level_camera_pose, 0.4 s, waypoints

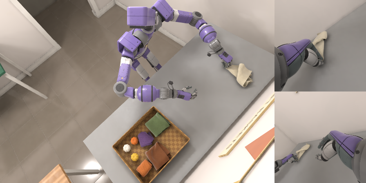R 177 1115 512, 62 47 62, 71 0 -71, 23, tips 15 28 125, 21 66 125, 4 65 125, -13 66 122. L 490 1292 775, 18 97 -15, -73 23 65, 0, tips 11 -37 125, 16 -53 126, 3 -52 126, -13 -47 122. Base. Camera 1311, -17 89 42, 98 19 0
R544779378562547562571500429023t500500500i500500500m500500500r500500500 L623823444518597485427523565000t500500500i500500500m500500500r500500500 B500500500

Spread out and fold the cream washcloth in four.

Rm500499500 L623817443518597485427523565000t506473490i503516494m501508496
